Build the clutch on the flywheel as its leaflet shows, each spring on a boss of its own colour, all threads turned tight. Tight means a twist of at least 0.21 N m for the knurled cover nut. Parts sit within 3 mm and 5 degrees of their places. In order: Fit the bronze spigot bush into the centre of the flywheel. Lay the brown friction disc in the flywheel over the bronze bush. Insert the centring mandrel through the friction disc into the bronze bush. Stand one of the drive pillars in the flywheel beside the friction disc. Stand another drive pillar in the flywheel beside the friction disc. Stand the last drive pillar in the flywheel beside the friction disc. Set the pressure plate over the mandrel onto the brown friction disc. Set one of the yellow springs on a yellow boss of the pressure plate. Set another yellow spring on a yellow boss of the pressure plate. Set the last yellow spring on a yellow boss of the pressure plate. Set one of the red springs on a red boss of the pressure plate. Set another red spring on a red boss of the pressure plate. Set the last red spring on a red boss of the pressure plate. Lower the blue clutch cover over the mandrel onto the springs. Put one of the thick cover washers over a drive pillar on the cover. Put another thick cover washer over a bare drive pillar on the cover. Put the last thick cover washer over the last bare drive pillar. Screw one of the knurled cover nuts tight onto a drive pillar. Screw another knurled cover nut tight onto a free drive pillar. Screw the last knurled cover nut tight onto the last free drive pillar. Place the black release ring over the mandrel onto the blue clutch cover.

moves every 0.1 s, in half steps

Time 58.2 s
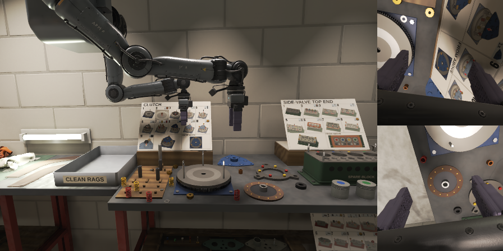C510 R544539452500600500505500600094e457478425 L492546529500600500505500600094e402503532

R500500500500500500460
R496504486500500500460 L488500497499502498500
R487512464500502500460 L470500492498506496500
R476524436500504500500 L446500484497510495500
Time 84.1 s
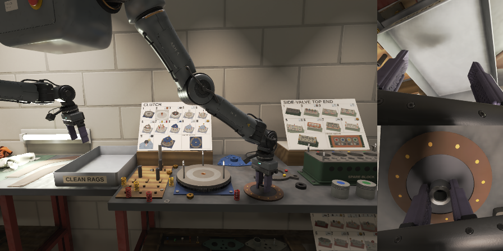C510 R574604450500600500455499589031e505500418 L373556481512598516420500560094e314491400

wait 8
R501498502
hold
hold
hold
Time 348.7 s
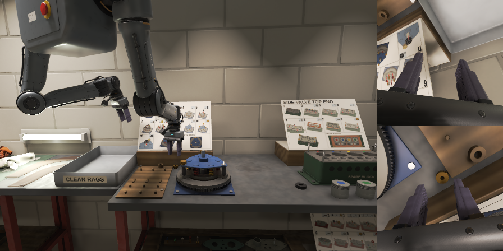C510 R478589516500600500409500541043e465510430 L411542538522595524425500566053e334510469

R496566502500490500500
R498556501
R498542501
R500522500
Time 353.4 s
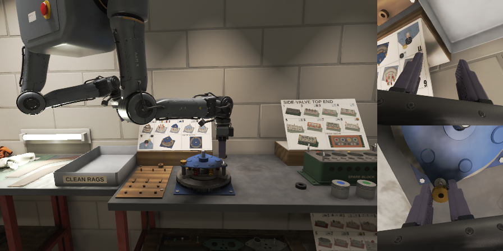C510 R533571462500600500514500599027e460513409 L411542538522595524425500566053e334510469

R500510500
R500522500
R500524500
R500520500
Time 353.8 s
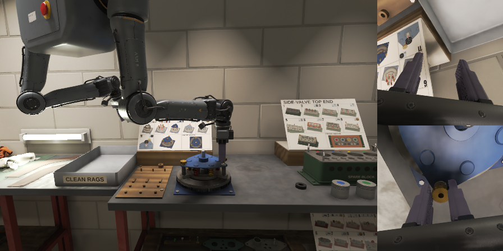C510 R533575462500600500514500599027e460513409 L411542538522595524425500566053e334510469

R500514500
hold
hold
R501500502500500500513
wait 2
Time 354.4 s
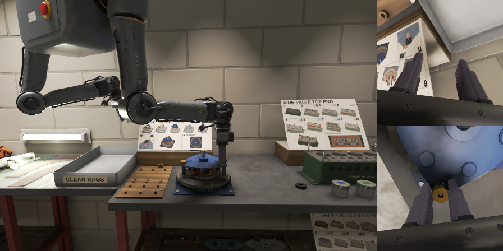C510 R533577462500600500514500599027e460513410 L411542538522595524425500566053e334510469

hold
hold
hold
hold
hold
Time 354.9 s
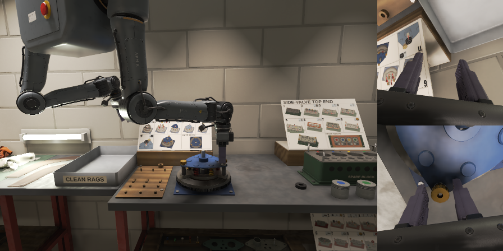C510 R533577463500600500514500599040e460513410 L411542538522595524425500566053e334510469

R504502498
R511508499
R513508498
R506504499
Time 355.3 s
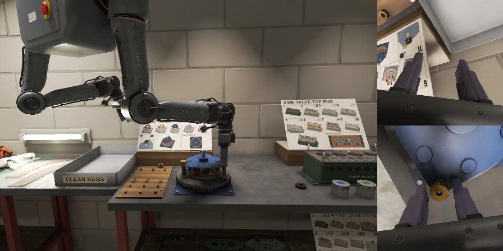C510 R535578462500600500514500599040e461513411 L411542538522595524425500566053e334510469

hold
hold
hold
R500500500500500500460
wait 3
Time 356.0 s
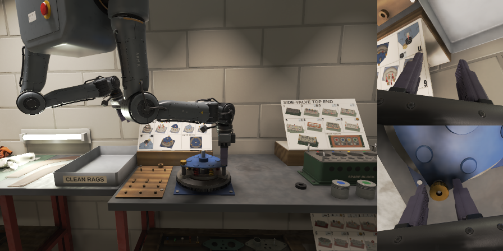C510 R535578462500600500514500599039e461513411 L411542538522595524425500566053e334510469

hold
hold
hold
hold
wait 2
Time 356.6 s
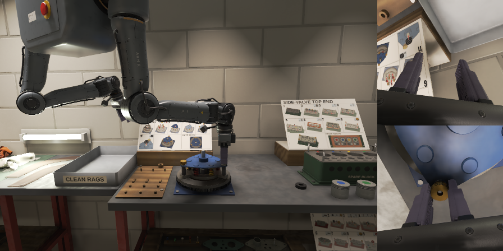C510 R535578462500600500514500599027e461513411 L411542538522595524425500566053e334510469

R501500502500544500500
R501500502500588500500
R502500504500602500500
R502500504500604500500
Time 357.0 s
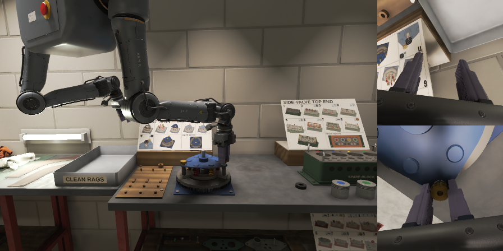C510 R535578462500600500569500573027e461513412 L411542538522595524425500566053e334510469

R502500504499604498500
R502500504499604498500
R502500504502606499500
R502500504502604499500
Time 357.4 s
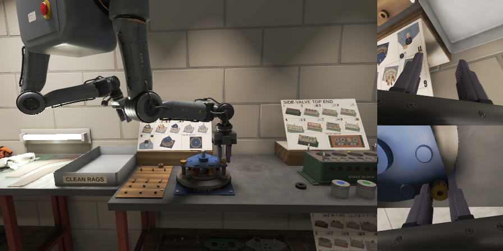C510 R535578462500600499600500502027e463513415 L411542538522595524425500566053e334510469

R502500504502604499500e508498521
R502500504502606499500
R502500504501606497500
R502500504501598497510
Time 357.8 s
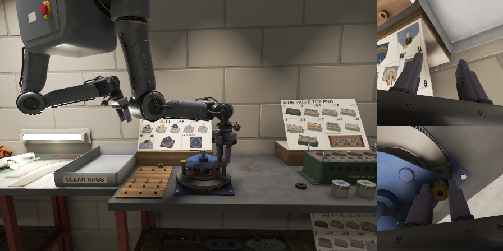C510 R535578462500600499572500430027e465512420 L411542538522595524425500566053e334510469

R502500504500562500509
R502500504500524500500
R502500504501506497500
hold
